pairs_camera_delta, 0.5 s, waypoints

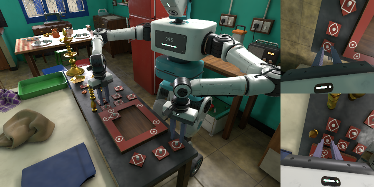R -209 49 1013, 5 84 54, 74 -40 55, 30. L 163 194 752, 5 84 55, -83 -27 49, 30. Base. Camera 634, -5 -84 -55

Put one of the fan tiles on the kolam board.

R: position x=+1 y=+20 z=+13 | L: position x=+0 y=-1 z=+0 | base forward=+0 left=+0 turn_left=+0.0
